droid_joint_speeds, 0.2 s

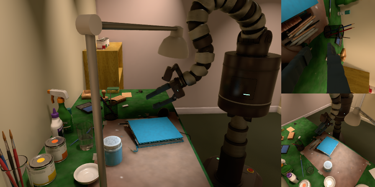R joints 24 21 13 34 18 -29 83, 463 -405 134, 42 -76 -50, 28 -41 87, 50. Torso joints 287. Camera 1293 143 523, -76 -55 -34, -59 81 0

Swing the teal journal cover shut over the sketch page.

done
